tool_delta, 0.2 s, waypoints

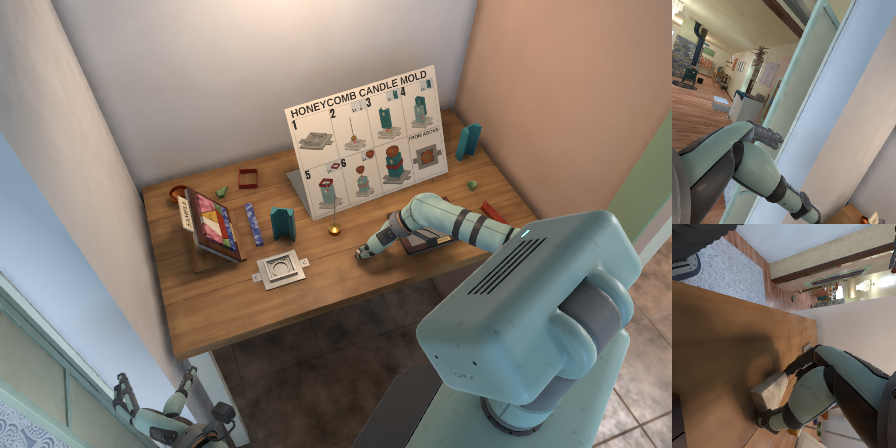R 79 1064 747, -35 85 40, -76 -1 -64, 34, tips 13 7 105, 12 69 105, 5 37 56. L -265 749 293, -21 28 94, 98 12 19, 81, tips 13 10 103, 18 -89 104, 3 -89 105. Base. Camera 1077, 0 79 61, 100 0 0

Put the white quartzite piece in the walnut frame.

R496500494500500500485t500514499i501487498m500500499 L500500500 B500500500
